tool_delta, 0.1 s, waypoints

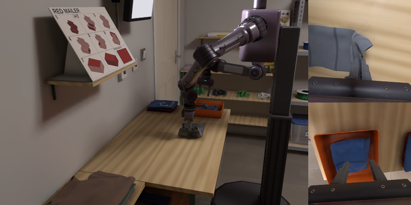R 340 585 1918, -8 100 3, -95 -8 31, 50. L 190 668 1511, 2 100 9, -23 9 -97, 4. Base. Camera 1512, -1 32 95, 100 2 0

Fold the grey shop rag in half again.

R500500500501500499500 L495479482506500500498 B500500500
